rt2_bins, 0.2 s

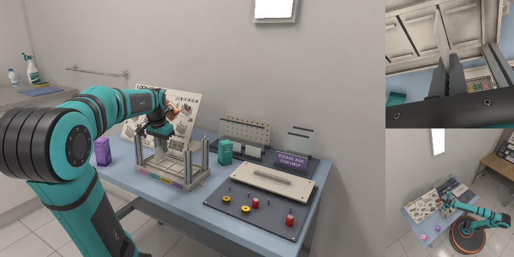R 435 70 903, 21 -4 -98, 19 98 0, 2. Base. Camera -402 -427 1377, 85 37 -37, 40 -92 -1

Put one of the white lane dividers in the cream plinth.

0 128 128 122 128 128 128 255 128 128 128
